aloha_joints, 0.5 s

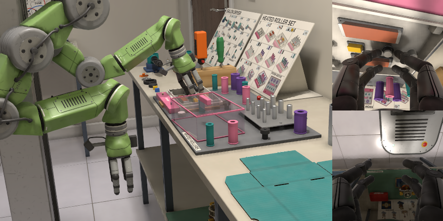R joints -22 -60 13 141 38 -115 -30, 139 -174 686, 0 0 -100, 0 100 0, 59, tips 18 -38 147, 18 37 147, -18 38 147, -18 -37 147. L joints 1 -40 75 85 134 125 52, 463 217 819, 34 5 -94, -14 99 0, 23, tips 18 20 147, 18 -20 147, -18 -17 146, -18 17 146. Torso joints 594. Base. Camera 51 -1343 1245, 18 94 -29, 98 -21 -6
[0.024, -0.705, 1.312, 1.486, 2.340, 2.176, 0.909, 0.18, 0.018, 0.020, 0.147, 0.018, -0.020, 0.147, -0.018, -0.017, 0.146, -0.018, 0.017, 0.146, -0.387, -1.045, 0.226, 2.453, 0.661, -2.001, -0.522, 0.47, 0.018, -0.038, 0.147, 0.018, 0.037, 0.147, -0.018, 0.038, 0.147, -0.018, -0.037, 0.147, 0.594, 0.000, 0.000, 0.000]

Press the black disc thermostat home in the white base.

[0.026, -0.705, 1.352, 1.475, 2.312, 2.222, 0.878, 0.19, 0.018, 0.020, 0.147, 0.018, -0.020, 0.147, -0.018, -0.019, 0.146, -0.018, 0.019, 0.147, -0.387, -1.045, 0.226, 2.452, 0.661, -2.001, -0.522, 0.48, 0.018, -0.038, 0.147, 0.018, 0.038, 0.147, -0.018, 0.038, 0.147, -0.018, -0.038, 0.147, 0.594, 0.000, 0.000, 0.000]
